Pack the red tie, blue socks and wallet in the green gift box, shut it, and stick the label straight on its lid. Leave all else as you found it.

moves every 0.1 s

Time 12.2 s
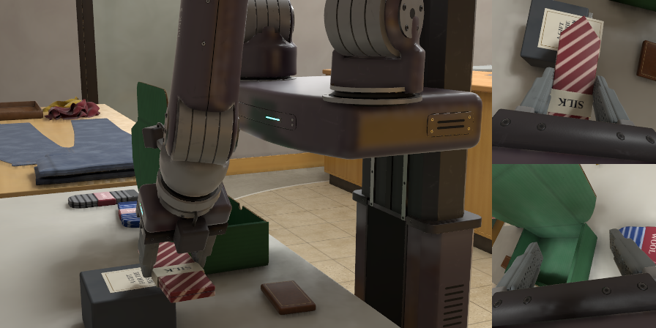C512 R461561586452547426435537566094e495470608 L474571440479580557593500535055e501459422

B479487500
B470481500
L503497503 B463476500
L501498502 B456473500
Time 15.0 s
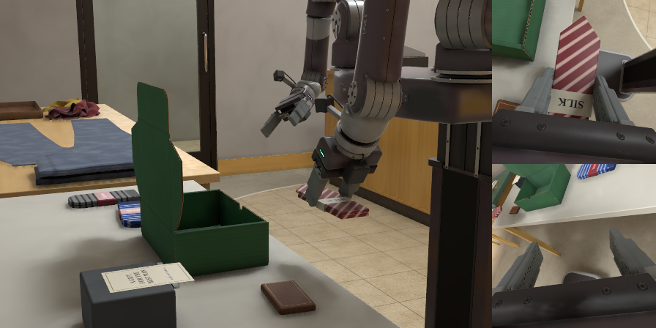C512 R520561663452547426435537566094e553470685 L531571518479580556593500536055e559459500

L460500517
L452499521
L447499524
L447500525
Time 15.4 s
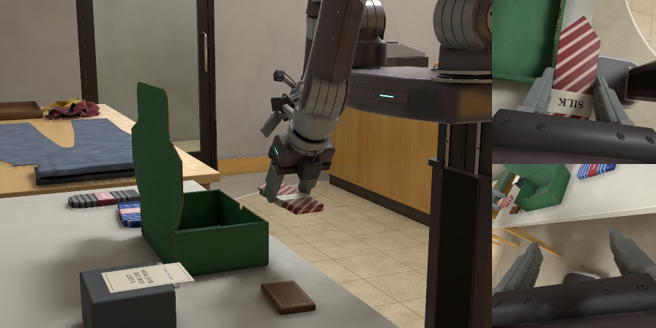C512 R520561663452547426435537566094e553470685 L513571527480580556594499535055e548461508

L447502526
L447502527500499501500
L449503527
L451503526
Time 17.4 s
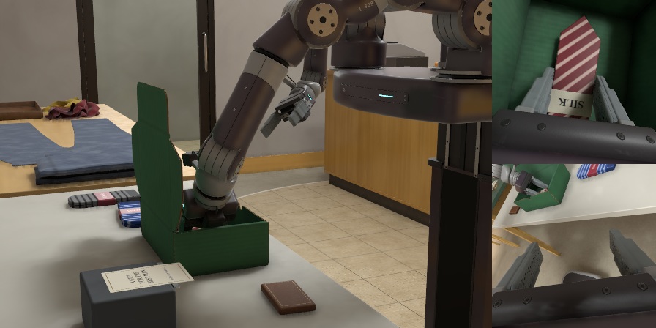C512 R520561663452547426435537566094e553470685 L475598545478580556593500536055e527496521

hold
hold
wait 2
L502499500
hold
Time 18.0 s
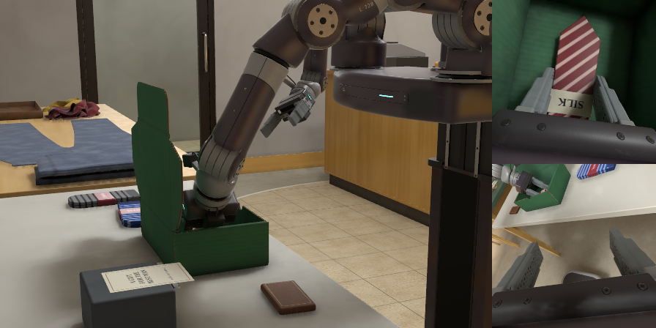C512 R520561663452547426435537566094e553470685 L475598545478580556593500536055e527496521

hold
hold
L501499500500500500523
hold
hold
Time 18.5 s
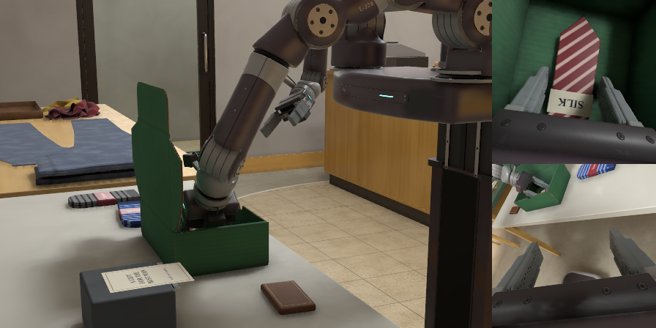C512 R520561663452547426435537566094e553470685 L475598545478580556593500536078e527496521

hold
R498500496501499500500 L502492498
R491502491502496501500 L503480497
R480505483505491502500 L504466495
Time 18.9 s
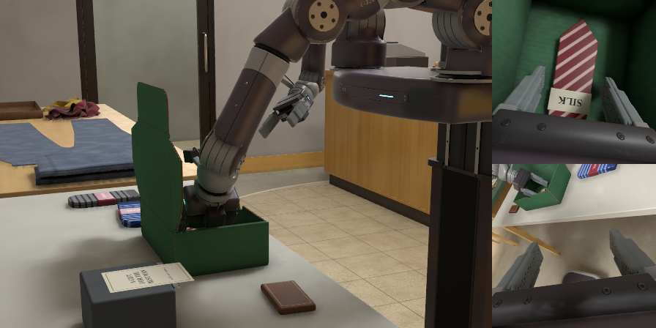C512 R518561662453547425433536565094e551470684 L475595544478580556593501536078e527493521

R469508474507487503500 L506456493
R461510467509484504500 L508450488
R457511464510483504500 L511452482
R455511463511482504500 L516458473500502499500
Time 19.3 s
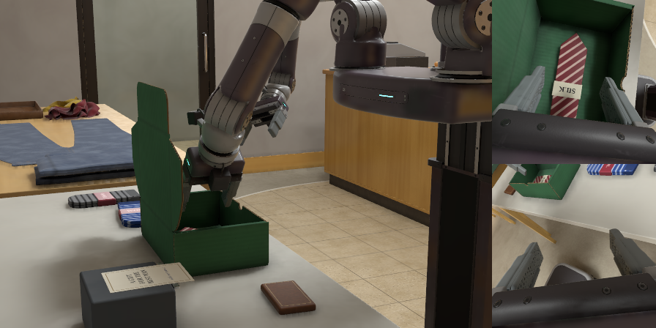C512 R502566650468554422419526552094e533470676 L478576540477580556593501536078e532475519

R454512463511482505500 L521467463
R453512464511482506500 L524474455499503499500
R453512464511482505500 L526479452499503499500
R453512464511482505500 L528485451499503499500
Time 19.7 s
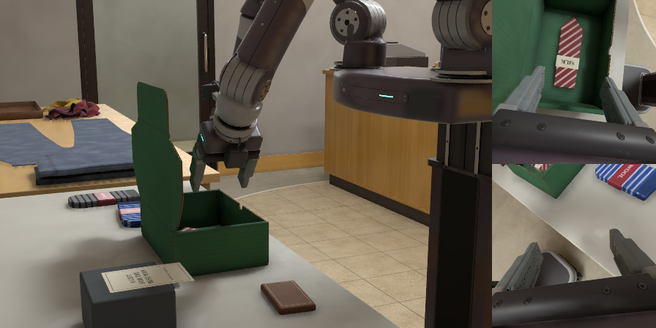C512 R482571635486565425406515531094e515472662 L487564523479581556594501533078e539465510

R453512465511482505500 L529493451499503499500
R452512465511482506500 L530502451499503498500
R452512465510482506500 L531511453499503498500
R451512465510482505500 L530519455499502499500
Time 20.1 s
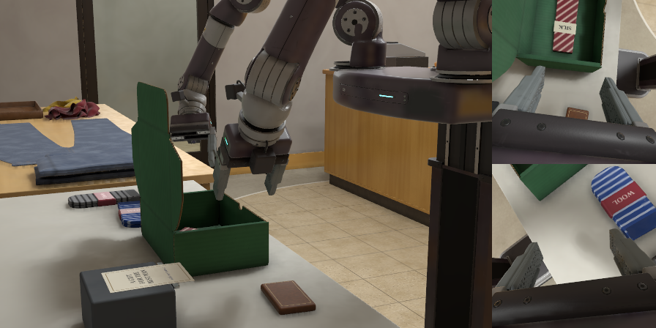C512 R462577620501575434400506506094e502479647 L498565503482581555595500530078e545466498

R451513465511482505500 L530527458498502499500
R453512467510483505500 L529531461498503499500
R457510471509484505500 L528532463
R467508478507488505500 L525528469499502499500
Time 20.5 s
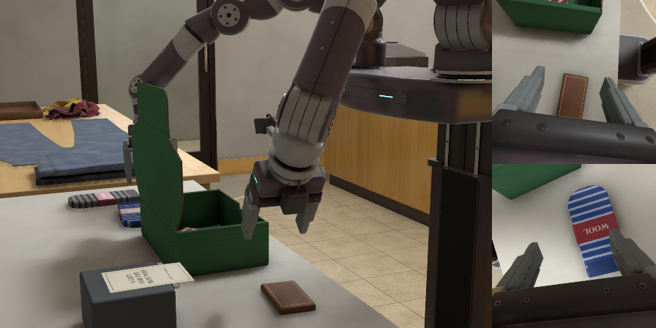C512 R442582606512584447402502481094e491492634 L509576486485582555596500527078e550477487

R479505486504492504500 L519521477
R489502493502496502500 L512513486
R495500498 L506505495
hold
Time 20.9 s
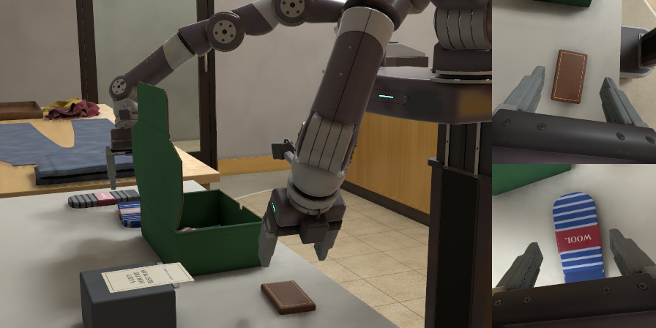C512 R436583602514586452404501473094e488500630 L514583479486583555597500526078e552483483

L501499500499500500500
hold
hold
R502499501
R503498501
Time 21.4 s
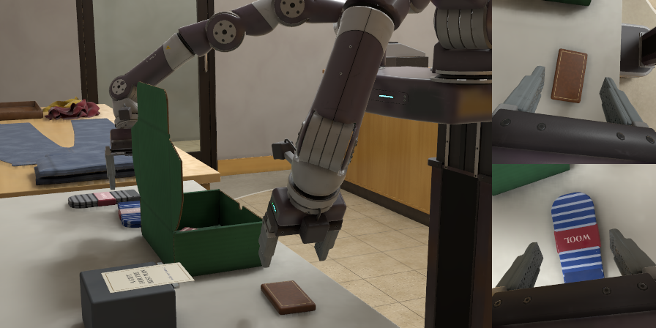C512 R436583602513586452404500474094e488500630 L514583479486583554597500526078e552483483

L501499501
hold
hold
hold
R502512495
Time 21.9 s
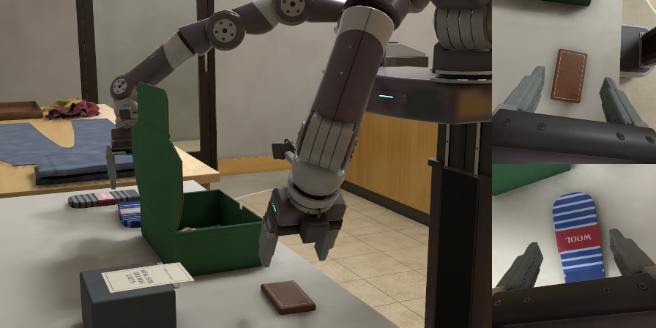C512 R436583602513586452404500474094e489499630 L514583479486583554597500526078e552483483

R502525489500500501500
R503529488
R501524492
R502521495
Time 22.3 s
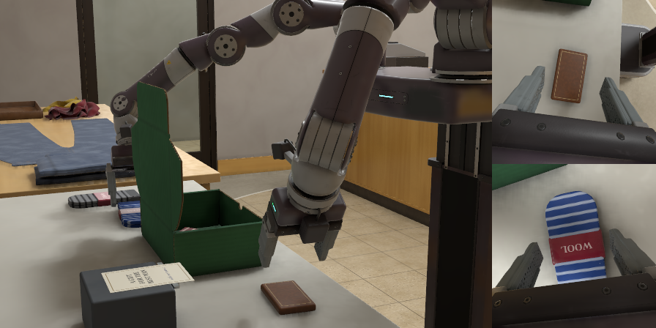C512 R437593598513587452404500474094e489509627 L514583479486583554597500526078e552483483

R502518497
R501511499
hold
hold
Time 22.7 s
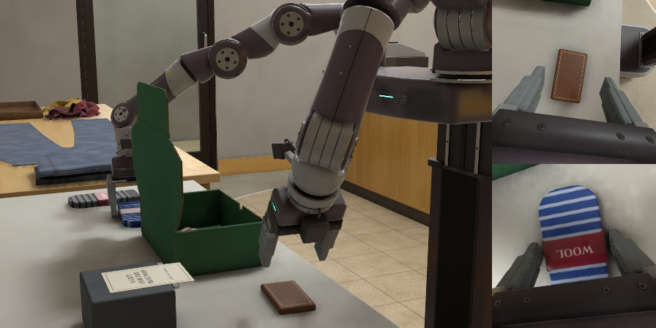C512 R437599597513587452404500474094e489515627 L515583479486583554597500526078e552483483

hold
R502499501501500500460
R502499501501500500460
R502500500500500500460
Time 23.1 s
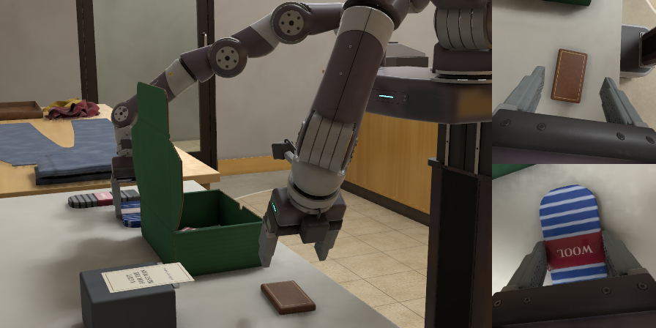C512 R437599597513587452404500474073e489514627 L514583479486583554597500526078e552483483

R502499500500500500490
R501497500500500500490
R501485500500500500490
R501470501500500500490
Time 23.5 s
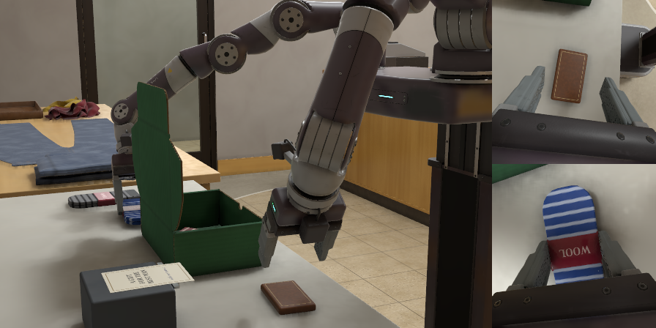C512 R437595597513587452403500474066e489512627 L514583479486583554597500526078e552483483

R505455506500499500490
R511450513500499500490
R522455524500499500490
R532464530500498499500
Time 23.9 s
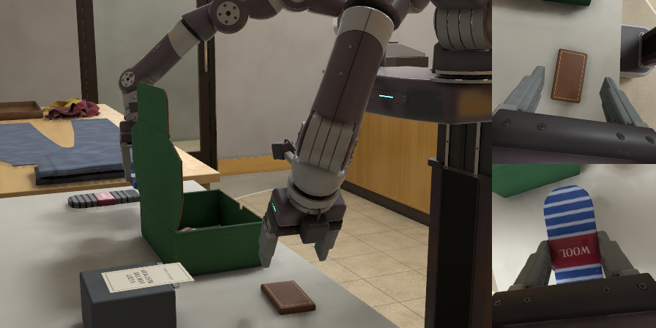C512 R443578604512587452404499473063e491490630 L515583479486583554597500526078e552483483

R541474514500497499500
R544481490500497499500
R540489466500497499500
R532495452500497498500
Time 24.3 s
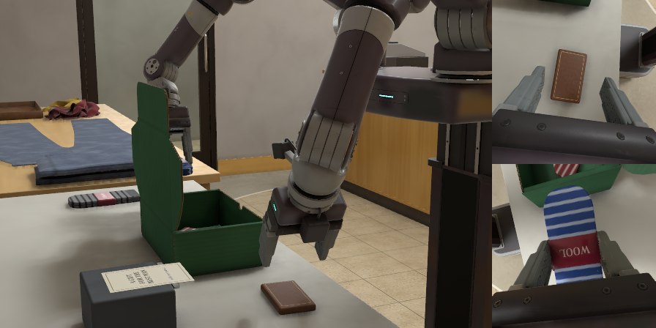C512 R459571597514587453405499470063e498473628 L515583479486583554597500526078e552483483

R526499446500497499500
R523500445
R523500445500498500500
R522500445
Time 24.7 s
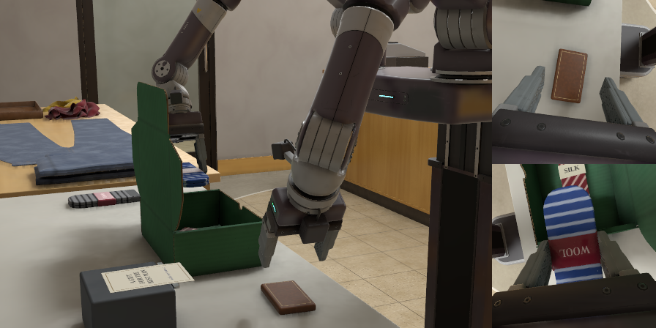C512 R468572574516587454406500467063e502471614 L514583479486583554597500526078e552483483

R522500444499498500500
R522501444
R521501446499499500500
R518500452500499500500
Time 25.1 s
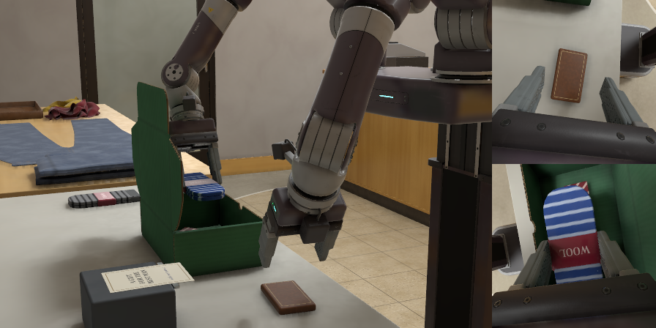C512 R476573551518587454406500465063e506471600 L515583479486583554597500526078e552483483

R514499463
R509499476499499500500
R505499489
R502499497
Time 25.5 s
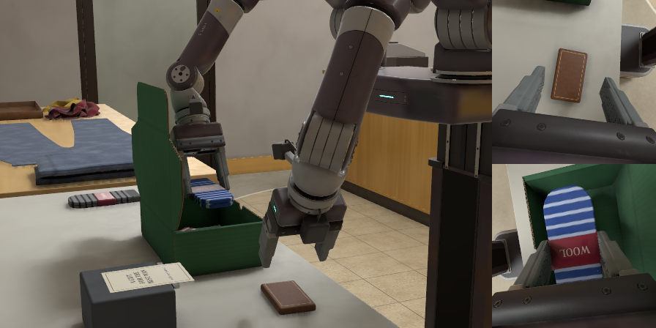C512 R479573542518587454407500464063e509473594 L515583479486583554597500526078e552483483

hold
Re502504501 Le499500500
hold
hold
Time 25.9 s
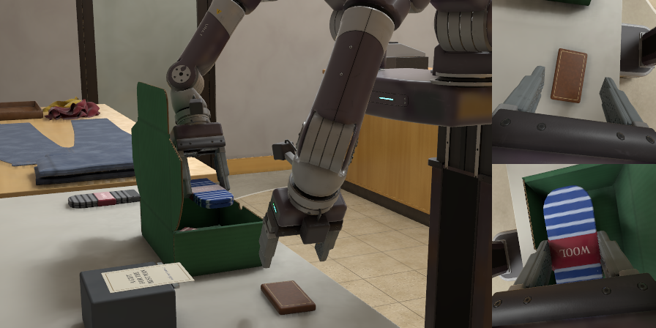C512 R479573542518587454407500464063e509474594 L515583479486583554597500526078e552483483

R495509500
R490522498
R490532498
R494535499
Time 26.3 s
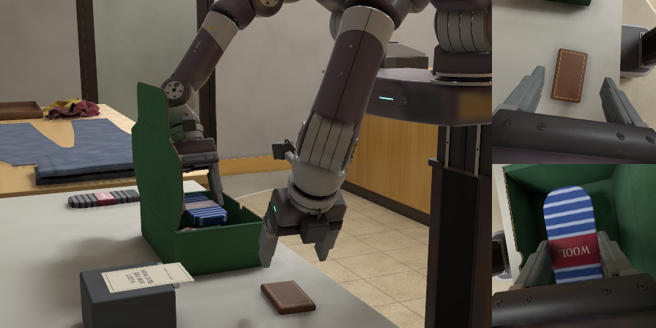C512 R476583541519587454407501463063e506481593 L514583479486583554597500526078e552483483

R499532501
R500524502
R501518502
R501514502
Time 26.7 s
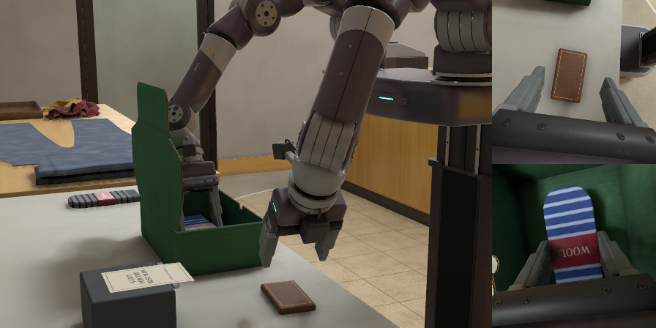C512 R476593541518587454407501464063e505491592 L515583479486583554597500526078e552483483

R501508502
hold
R501499501
hold
R501499501499500500531
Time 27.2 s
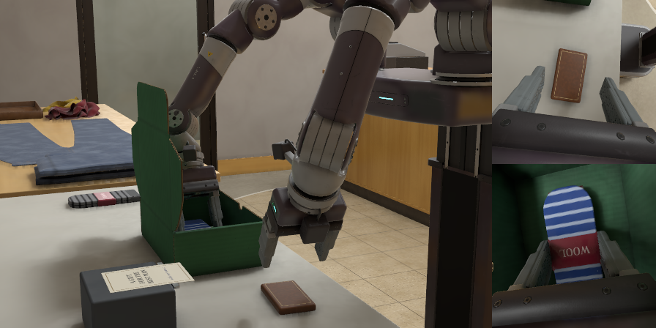C512 R476594541518587454407500464063e505493592 L515583479486583554597500526078e552483483

hold
R500499502500500500500
hold
R501497501
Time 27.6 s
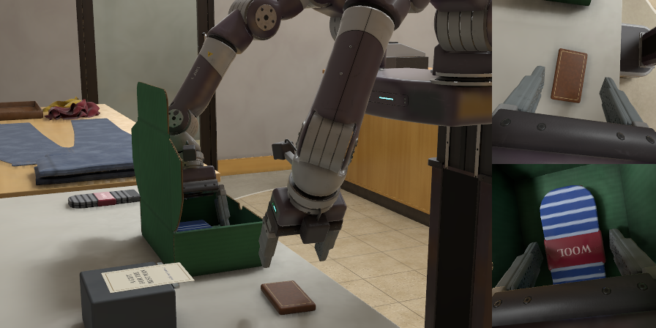C512 R475594541518587454407500464094e504493592 L515583479486583554597500526078e552483483

R501487503
R500474505
R499460508
R500452513
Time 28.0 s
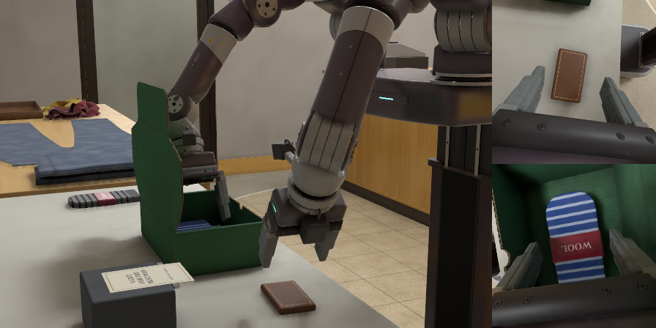C512 R475585542518587454407500464094e505484593 L515583479486583554597500526078e552483483

R501452522
R501457532
R502465543
R502472549
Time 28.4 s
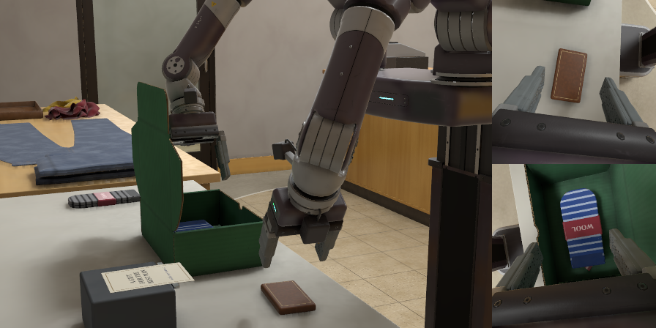C512 R476568554517587453407499464094e508468602 L515583479486583554597500526078e552483483

R502476551
R503479549
R503483539
R502488528
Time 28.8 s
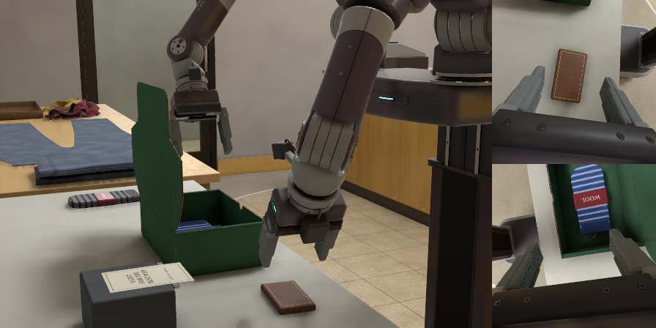C512 R477559573517587453407499464094e511459613 L515583479486583554597500526078e552483483

R501493515
hold
hold
hold
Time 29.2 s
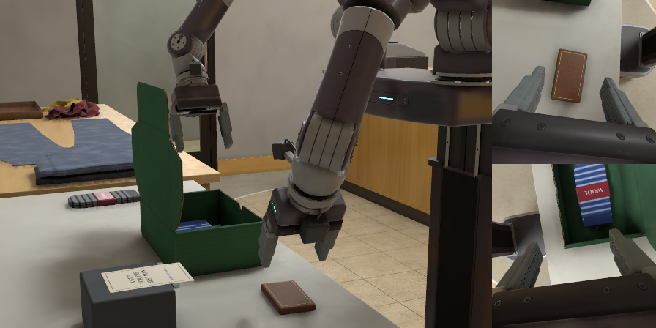C512 R477558577518587454407500464094e511457615 L515583479486583554597500526078e552483483

L499509505500500500505
L498518509501501501500
L498524510
L497523509
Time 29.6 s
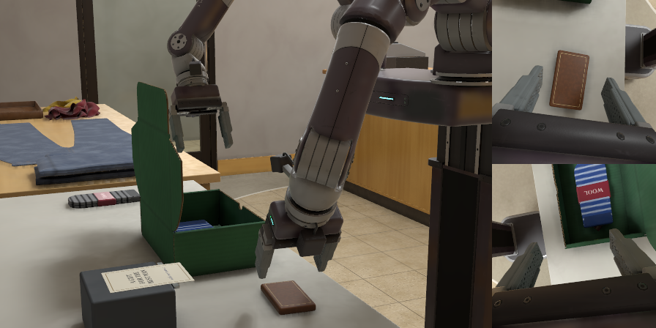C512 R477558577518587454407500464094e511457615 L514589481486582555597500525083e551489483

L498520507
R501499502499500500500 L499516505
L500514503
L501513502
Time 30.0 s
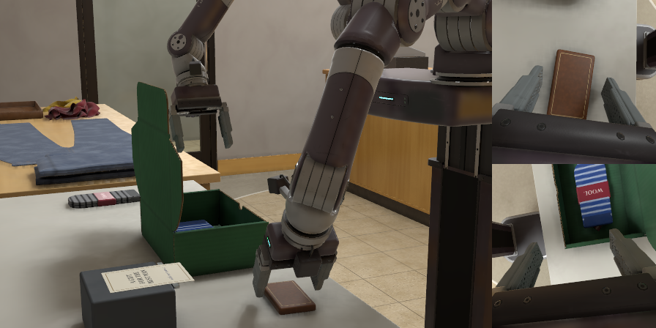C512 R477558577518587453407500464094e511457616 L513597484486582555597500525083e549495483

L501508501
hold
hold
L500499501500500500460
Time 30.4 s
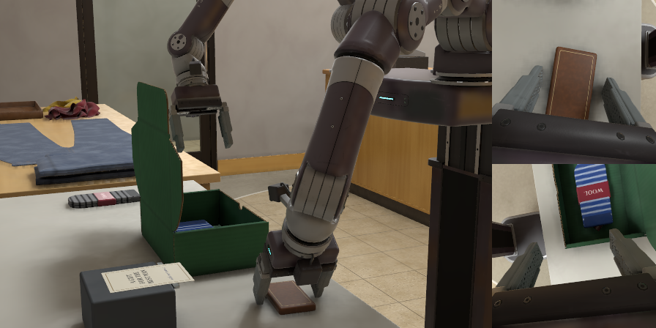C512 R477558577518587453407500464094e511457616 L513599484486582555597500525083e549497483

L500499501500500500460
L501499501500500500460
L501499501500500500490
L501497501500500500490
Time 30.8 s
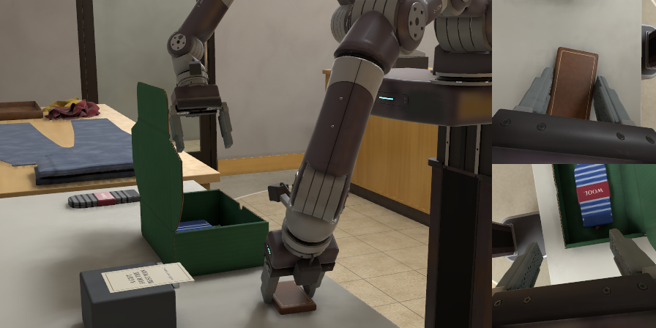C512 R477558577518587453407500464094e511457616 L513599484486582555597500525057e549497483

L501484501500500500490
L500469502
R501499501 L496456508
L490451516
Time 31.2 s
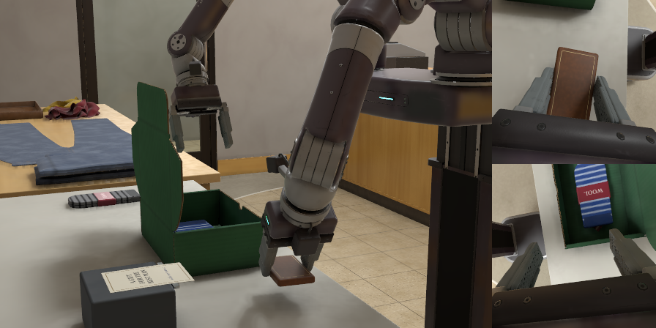C512 R477558577518587453407500464094e511457616 L512586485485583555597501525057e550487485

L480457528501499500500
L471467539501498500500
L467477547501498500500
L466483550501497500500
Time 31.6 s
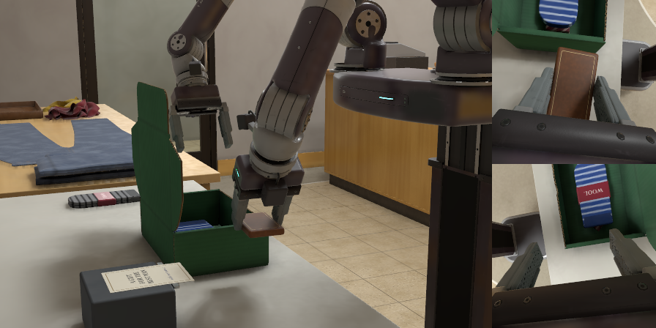C512 R477558577518587453407500464094e511457615 L500574502484582554596500527057e545474495

L468489552501497500500
L470493555500497501500
L472497555500497501500
L473499556501497501500
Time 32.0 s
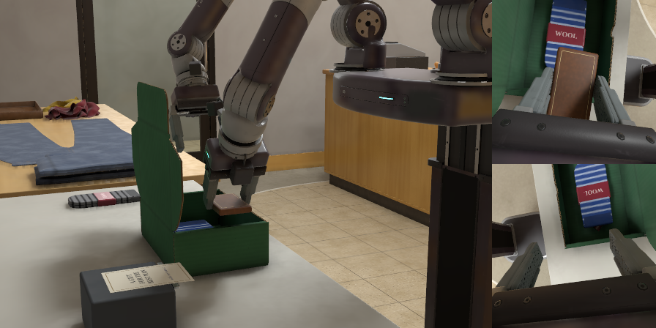C512 R477558577518587453407500464094e511457615 L488572524482582554595500532057e537470509

L474501555501497501500
L475501553500497501500
L481501543
L487500530501498501500
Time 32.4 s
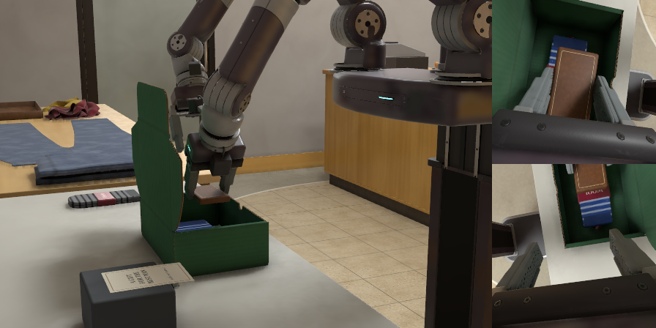C512 R477558577518587453407500464094e511457615 L479573544480582553594500534057e532471522

L494500516
L498499506
hold
hold
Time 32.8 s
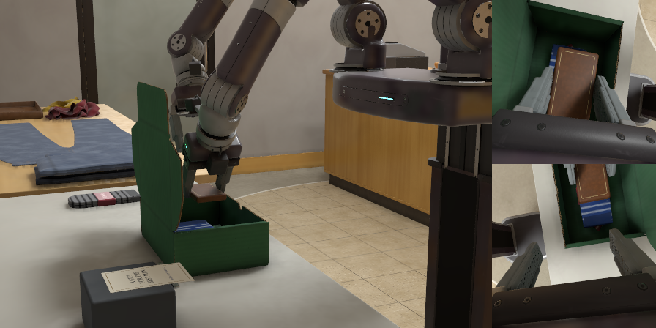C512 R477558577518587453407500464094e511457616 L477573546479582554593500536057e531472524

L497509498
L494519496499500500500
L494527496
L497530497
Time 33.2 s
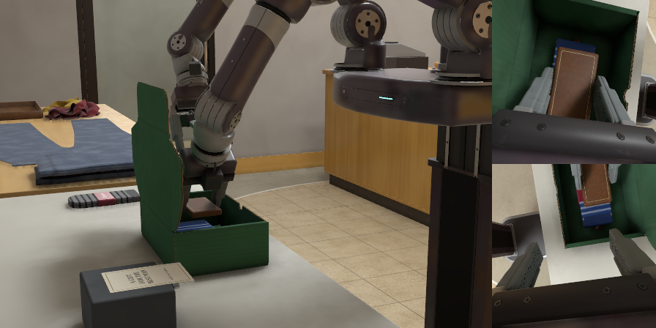C512 R477558577518587453407500464094e511457616 L475582545480582553594500535057e529478524

L500526498
L501519499
L501514500
L501511500
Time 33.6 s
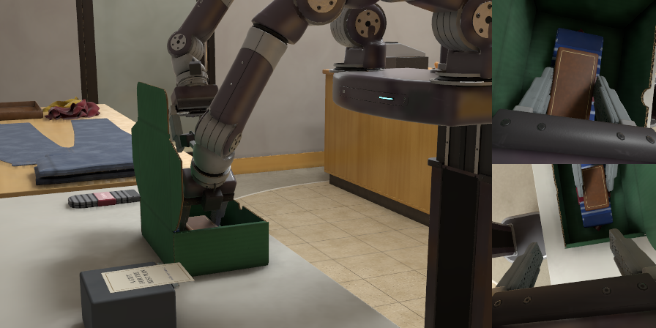C512 R477558577518587453407500464094e512457616 L475590545480582553594500535057e527487523

L501506500
hold
L501499500
hold
L502499500500500500520
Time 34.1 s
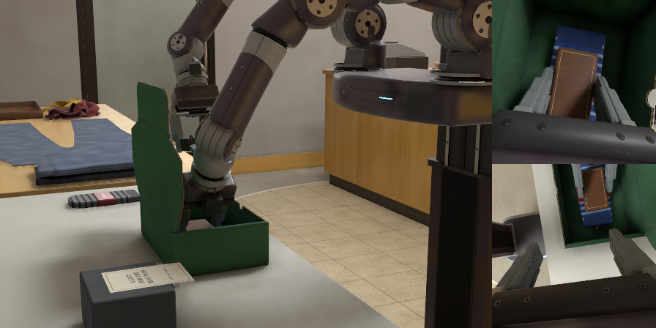C512 R477558577518587453407500464094e511457616 L475591545479582553593500536057e527488523

hold
L501499500
hold
R501499500500501500500 L501497500
R498497503501508496500 L503485498
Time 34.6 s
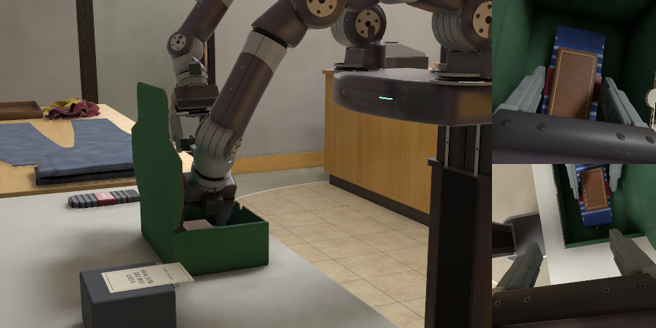C512 R477558577518587453407500464094e511457616 L475591545480582553593500536077e527488523

R495495506502517492500 L506471494
R492493510503526488500 L510459489
R490491512503532486500 L514455485501497498500
R489491513503534484500 L515463483504486493500
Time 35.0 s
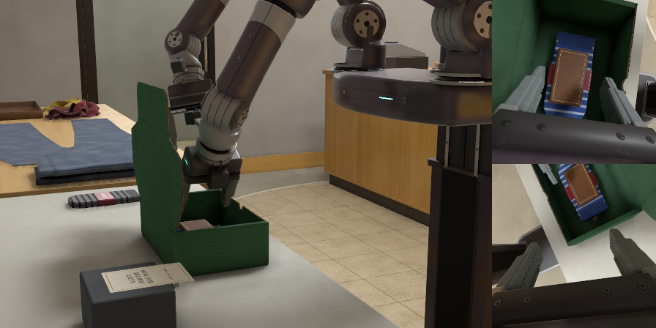C512 R473556581515585450401516498094e510456618 L478576541479582553593500537077e531474521

R489491513503534483500 L516477482508475488500
R488491512502534482500 L518486480510469485500
R488490512502535482500 L520489477510467484500
R488491512502534482500 L521490476510467485500
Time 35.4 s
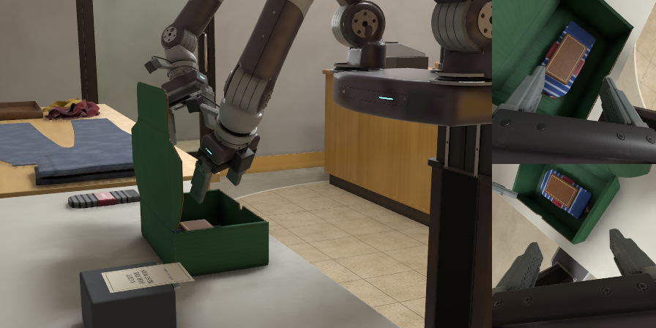C512 R468552586511583446420540544094e509454623 L485569532473580553568478569077e537465515

R489492512501534482500 L521491476511467486500
R488492510501534481500 L520492476511467486500
R487492509500533481500 L520492476512468485500
R486494507500532480500 L520492477512468486500
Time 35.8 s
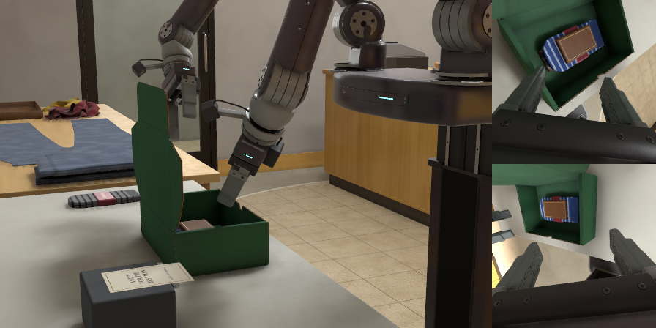C512 R463549591507581442463556574094e507453627 L493566522464578551523455586077e544460509

R486495506500532480500 L519492477512468486500
R485495504500532479500 L517492477513468486500
R484496503499531478500 L515491478514468487500
R482497501499531477500 L513492478515468487500
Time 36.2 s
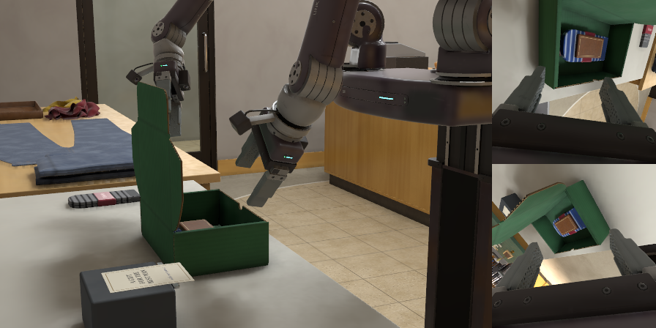C512 R456547593504579438517560578094e504455629 L499562512456577547474439575077e550456503

R481498498499530476500 L511492479515469487500
R481499495499529476500 L507492479516470487500
R480501493499529475500 L505492480516470487500
R480502492499529475500 L502492479517471486500
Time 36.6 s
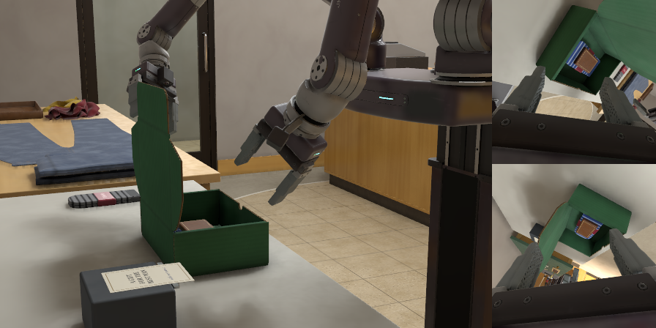C512 R448547591505576435566546559094e498460629 L502559503451575544435435540077e554454498

R479502491499528474500 L498490477519471485500
R479502491500528474500 L490489477520473485500
R480502491500527474500 L482489478521474484500
R484501492500522479500 L473489480521476482500
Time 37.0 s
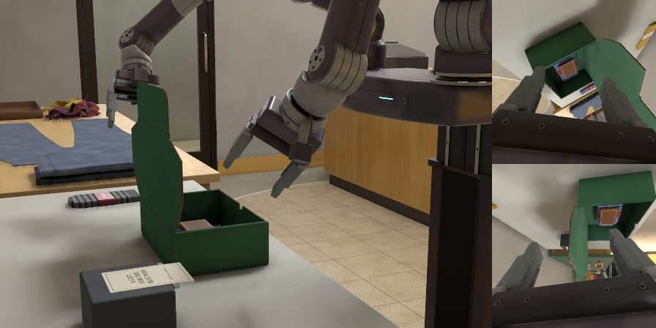C512 R439548588507573432596514525094e492469628 L498555494450574546415448492077e554454494

R488501494499516484500 L465489482522477480500
R494500497499509492500 L460489485521478480500
L460489486520478480500
L466490488517481482500
